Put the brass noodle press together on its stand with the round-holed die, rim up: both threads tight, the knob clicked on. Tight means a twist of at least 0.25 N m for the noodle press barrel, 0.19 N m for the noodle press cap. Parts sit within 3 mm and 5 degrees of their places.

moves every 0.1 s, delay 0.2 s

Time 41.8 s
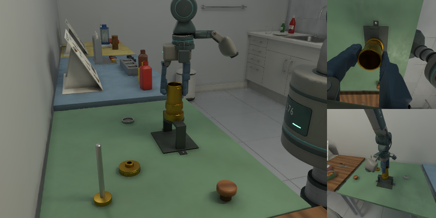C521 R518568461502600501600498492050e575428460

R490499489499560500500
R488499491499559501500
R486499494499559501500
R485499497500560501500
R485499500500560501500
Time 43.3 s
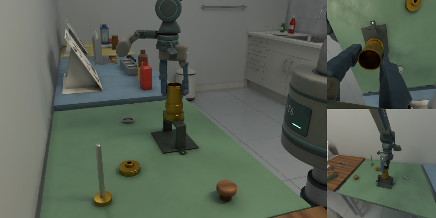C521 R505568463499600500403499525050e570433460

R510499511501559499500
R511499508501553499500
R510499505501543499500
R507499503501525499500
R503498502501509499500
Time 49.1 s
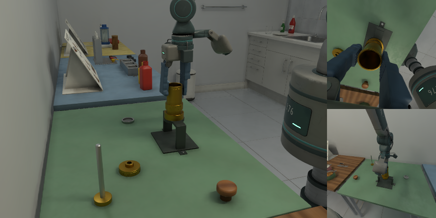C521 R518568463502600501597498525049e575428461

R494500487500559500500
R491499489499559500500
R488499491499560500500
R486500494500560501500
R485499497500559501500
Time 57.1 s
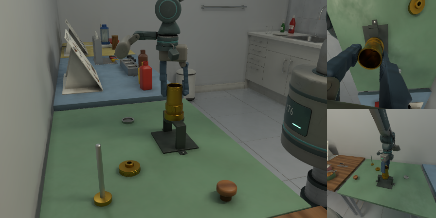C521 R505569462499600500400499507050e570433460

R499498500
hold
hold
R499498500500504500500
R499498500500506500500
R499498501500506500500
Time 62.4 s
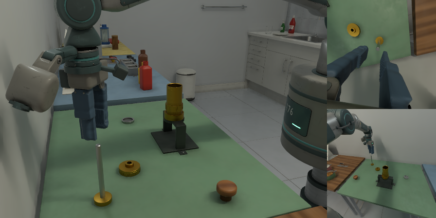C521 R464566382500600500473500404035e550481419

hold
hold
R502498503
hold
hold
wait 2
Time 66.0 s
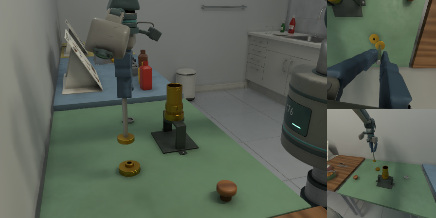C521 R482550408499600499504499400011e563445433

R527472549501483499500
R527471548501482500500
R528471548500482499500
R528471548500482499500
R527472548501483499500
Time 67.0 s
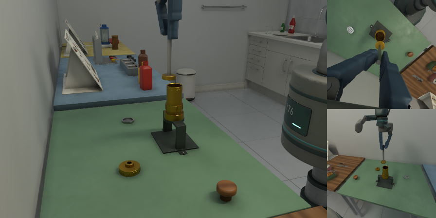C521 R510523456499600499563500422011e594416457

R502512505
R501508501
R502502500
hold
hold
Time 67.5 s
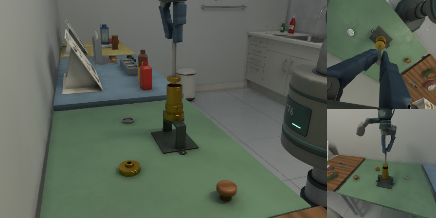C521 R512527461501600500567500426011e595415459

hold
hold
R500499499
R500499498
hold
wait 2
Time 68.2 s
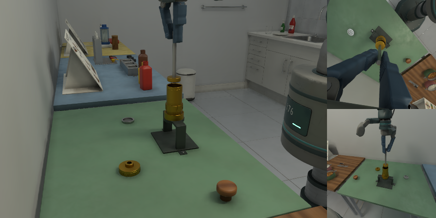C521 R512527461500600500567500426011e595415459

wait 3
R502499500
R502501500
R503503500
R503504500
R503504500
R502503500
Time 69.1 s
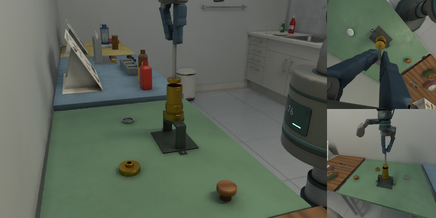C521 R512529461500600500567500426011e595415459

R501503500
R501504500
R501503500
hold
hold
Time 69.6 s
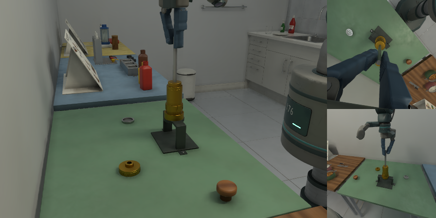C521 R513532461500600500567500426011e594416459

hold
R502511499
R501524499
R501531499
R500530500
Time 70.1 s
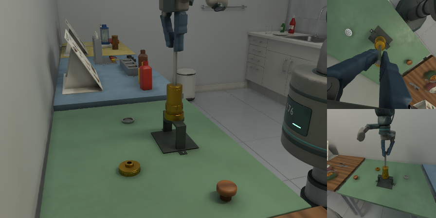C521 R513536461500600500567500426011e593416459

R501529500
R502527500
R501520499
R501514499
R501509500
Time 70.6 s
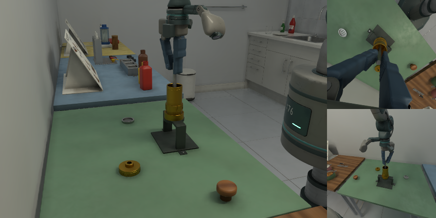C521 R513552461500600500567500426011e584422459

R501506500
R501502500
hold
hold
R501500500500499500510
R501500500500499500509
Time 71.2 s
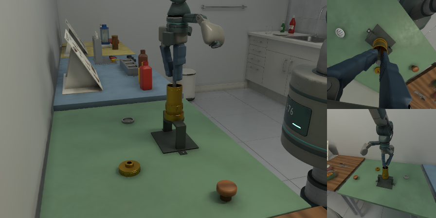C521 R513556461500600500567500426011e581424459

hold
hold
hold
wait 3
R503484498500500500504
R503470495500499500512
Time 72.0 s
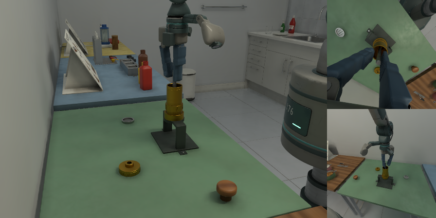C521 R513556461500600500568500427020e580424459

R496463485500492501500
R487468474500483500520
R478486463500475500500
R475508457500471500509
R477529460500472500500
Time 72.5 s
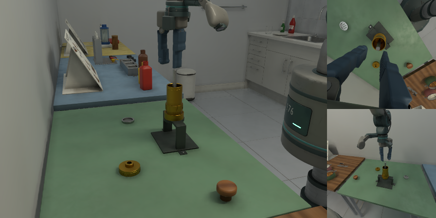C521 R511543455500600500576500435044e586420457

R481541465500476500508
R483547470500479501500
R484549471499480501507
R484549472499480501500
R484549472499480501507
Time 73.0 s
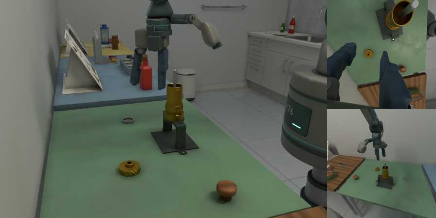C521 R499558436501600501597500476061e571432447

R485548472500481501500
R486546475500483501500
R490541482499487501500
R494536490499492501500
R498528497
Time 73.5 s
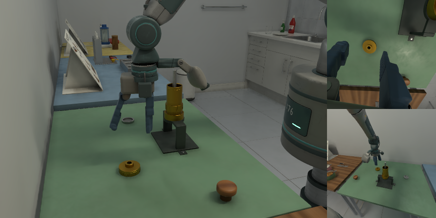C521 R490583421501600501599499511075e557452437

R500520500500500501503
R500509501
hold
hold
hold
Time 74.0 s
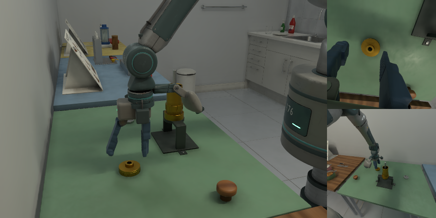C521 R488597418500600500598500518076e552462434

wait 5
R501498502
hold
hold
R501499500
hold
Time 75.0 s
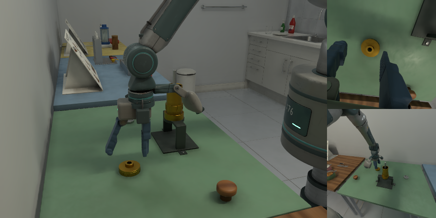C521 R488597418500600500598500518078e552462435

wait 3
R500508500
R500517500
R499522500
R499519500
R499515500
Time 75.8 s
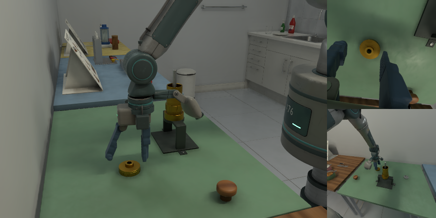C521 R488602418500600500598500518078e551465434

R500512500
R499506500
hold
hold
R500498501500500500485
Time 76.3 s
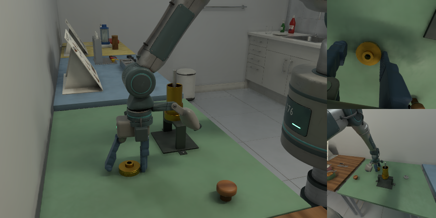C521 R487609418500600500598500518078e548472433

hold
hold
hold
R501499501499500500483
hold
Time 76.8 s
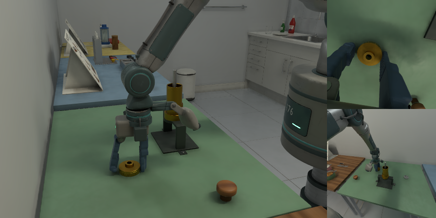C521 R487609418500600500598500518063e548472433

R501499501500500500500
hold
hold
hold
R501484500
R502468501500499500500
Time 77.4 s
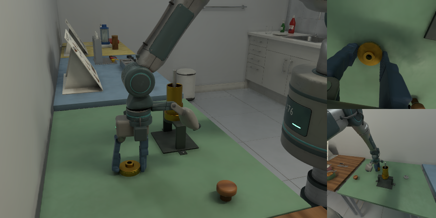C521 R487609418500600500598500518057e548472434

R503451505500497500500
R507444511500494500500
R510442519500489500500
R514446526500484500500
R515449531500481499500
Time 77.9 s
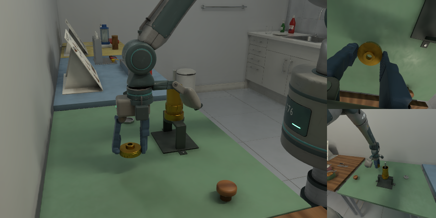C521 R488592420500600500597500522057e554459436

R516449532500481499500
R516448531500481500500
R517448531501481500500
R516449531501481500500
R516450532501481499500
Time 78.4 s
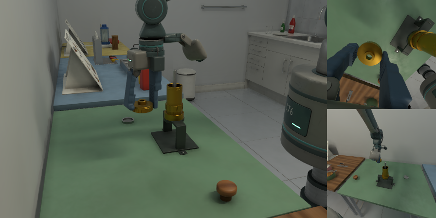C521 R495565434500600499585501552057e567437446

R518454535501479499500
R521460540500476500500
R523473544500473500500
R524487546501472500500
R520503538501476500500
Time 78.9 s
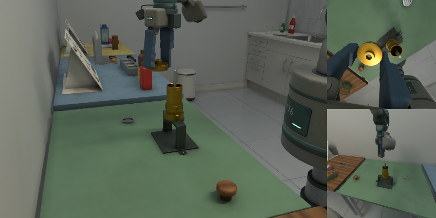C521 R504541452500600499559501580057e583422456

R515512528501483500500
R508516514501491500500
R503515504
R501510500
hold
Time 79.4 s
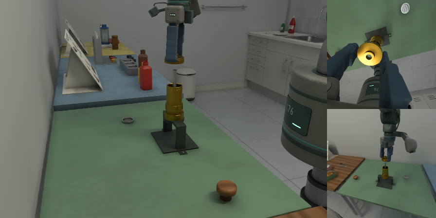C521 R513543469500600500527500596057e588419463

hold
hold
hold
hold
R501498499
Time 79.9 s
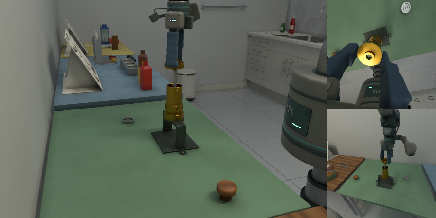C521 R513546469500600500527500596057e587420463

R501498498
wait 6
R501500500
R502502500
R502503500
R502504500
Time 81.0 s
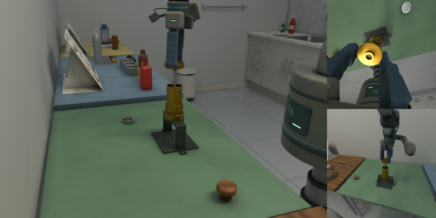C521 R513546468500600500527500596057e587420463

R501504500
R501504500
R502503500
R502504500
R501504499
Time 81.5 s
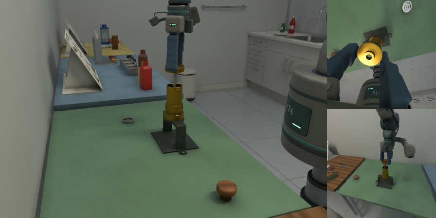C521 R513549469500600500527500596057e585421463

R501504499
R501503499
hold
hold
hold
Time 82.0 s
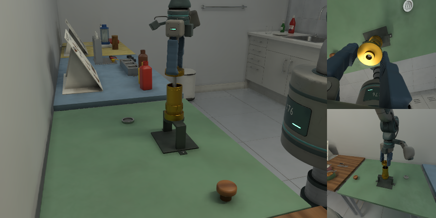C521 R513551468500600500527500596057e584422463

R501507500
R501515500
R501517500
R501512500
R501508500
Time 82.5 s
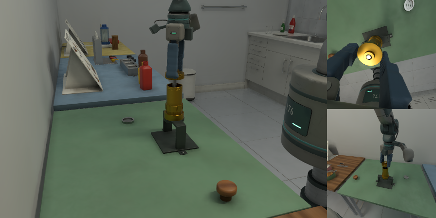C521 R513555468500600500527500596057e581423463

R501506500
R501505500
R501504500
hold
hold
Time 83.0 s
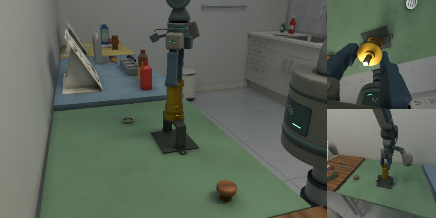C521 R514560468500600500526500596057e578426463

R505500498500517500500
R509500496500536500500
R511500493500550500500
R511501490500556500500
R509500487499560499500
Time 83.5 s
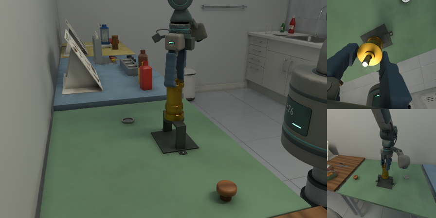C521 R515561468500600500549500587057e579425463

R506500486499561499500
R503501485498560500500
R500500485498560500500
R497500485498560500500
R494500487498560500500
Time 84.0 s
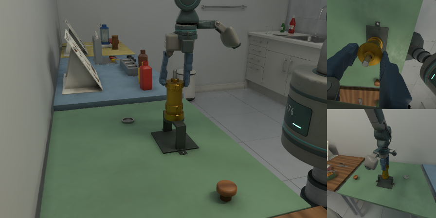C521 R519561461500600501600500499057e581424459

R491500489498560501500
R489500491498560501500
R487500494499561501500
R486500497499561501500
R486500500499560502500
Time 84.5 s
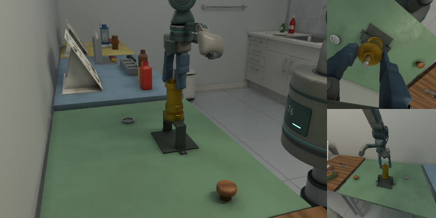C521 R515561455501600501544500410057e578426456

R486500504500560502500
R487500507500560501500
R489500510500561501500
R492499512500560501500
R494499513501560501500
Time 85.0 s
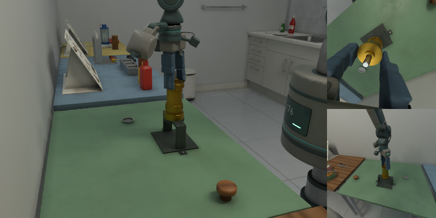C521 R507561456501600500440500420057e574429457

R498499514501560501500
R501499515501560501500
R504499514501560500500
R507499513501560500500
R510499512501560500500
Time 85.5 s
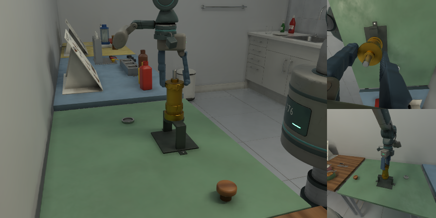C521 R504561463500600499402500518057e573430461

R512499509501559499500
R512499506501553499500
R511499503501544499500
R507499501500526499500
hold
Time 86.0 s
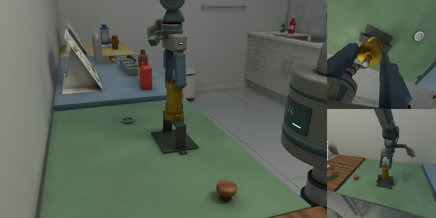C521 R509561468499600499467500594057e576428463

hold
hold
R501498500500500500500
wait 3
R501499500500500500510
hold
hold
